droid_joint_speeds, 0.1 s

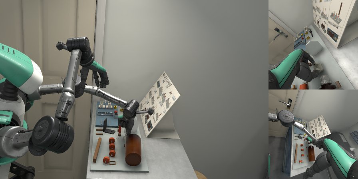R joints 134 45 -63 100 -69 97 -157, 405 -100 1235, 0 -1 -100, 71 71 -1, 96, tips 15 -12 123, 21 106 124, 4 106 125, -13 107 122, -28 104 102. L joints 116 -1 -112 47 85 -106 127, 636 79 911, 0 0 -100, -9 -100 0, 13, tips 16 -25 124, 16 -64 125, 6 -44 67, -10 -40 59, -21 -40 54. Torso joints 170. Base. Camera 260 -1162 1648, 28 89 -35, 96 -26 10

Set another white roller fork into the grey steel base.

[0.00, 0.00, 0.00, 0.00, 0.00, 0.00, 0.00, 0.00, 0.000, 0.000, 0.000, 0.000, 0.000, 0.000, 0.000, 0.000, 0.000, 0.000, 0.000, 0.000, 0.000, 0.000, 0.000, 0.08, 0.00, 0.05, -0.03, 0.00, -0.08, -0.07, 1.00, 0.000, 0.000, 0.000, 0.000, 0.000, 0.000, 0.000, 0.000, 0.000, 0.000, 0.000, 0.000, 0.000, 0.000, 0.000, 0.000, 0.000, 0.000, 0.00]
